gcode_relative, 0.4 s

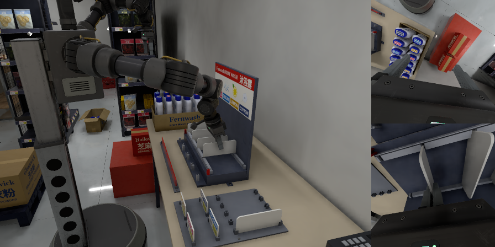R 564 -409 107, 28 -6 -96, 21 98 0, 3. L 493 343 449, 0 0 -100, 0 100 0, 110. Base. Camera 25 -1207 607, 39 84 -38, 90 -43 -1

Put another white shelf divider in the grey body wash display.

T1 G91 G1 X0.3 Y0.1 Z-18.4 A0.0 B0.0 C0.0 S0.3
